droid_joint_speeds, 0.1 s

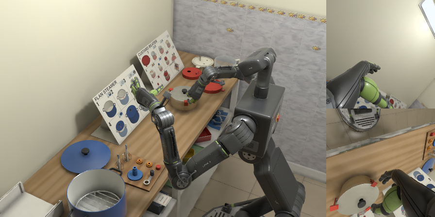R joints 60 54 -55 128 55 -94 -56, 458 -250 149, 64 -52 -56, -3 71 -70, 67, tips 15 6 124, 23 89 125, 6 87 125, -10 40 66, -21 39 60. L joints 44 39 18 117 78 -68 74, 463 266 500, 33 -94 0, -92 -32 -24, 96, tips 15 12 123, 21 -106 124, 4 -106 125, -13 -107 122, -28 -104 102. Torso joints 441. Base. Camera -245 1531 1400, 36 -73 -58, -89 -45 1

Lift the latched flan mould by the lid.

[0.09, 0.03, 0.30, -0.54, 0.67, 0.05, -0.04, 0.51, 0.000, 0.000, 0.000, 0.000, 0.000, 0.000, 0.000, 0.000, 0.000, 0.000, 0.000, 0.000, 0.000, 0.000, 0.000, 0.00, 0.00, 0.00, 0.00, 0.00, 0.00, 0.00, 0.00, 0.000, 0.000, 0.000, 0.000, 0.000, 0.000, 0.000, 0.000, 0.000, 0.000, 0.000, 0.000, 0.000, 0.000, 0.000, 0.000, 0.000, 0.000, 0.00]
